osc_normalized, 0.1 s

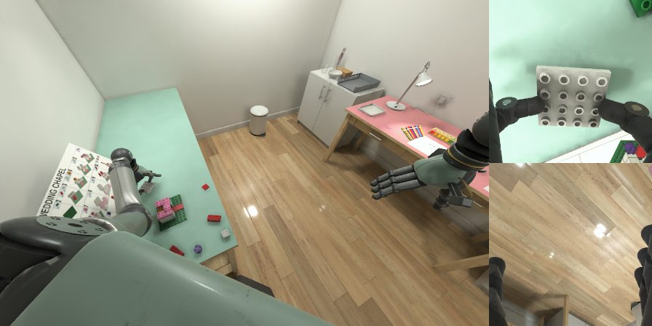R 491 -316 400, 0 0 -100, 0 100 0, 126, tips 0 -75 145, 23 74 147, 0 74 147, -23 74 147. L 402 691 49, 0 -1 -100, -99 -10 0, 47, tips 0 34 131, 23 -84 143, 0 -30 131, -23 -84 143. Base. Head 20 49. Camera 128 28 799, 62 22 -76, 34 -94 0

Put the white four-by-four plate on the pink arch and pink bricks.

[0.000, 0.002, 0.001, 0.000, 0.000, 0.000, -1.00, 0.000, 0.000, 0.000, 0.000, 0.000, 0.000, 0.000, 0.000, 0.000, 0.000, 0.000, 0.000, -0.016, -0.044, 0.049, -0.001, 0.002, 0.070, 0.49, 0.000, 0.000, 0.000, 0.000, 0.000, 0.000, 0.000, 0.000, 0.000, 0.000, 0.011, 0.003, 0.000, 0.000, 0.000, 0.000, 0.000]
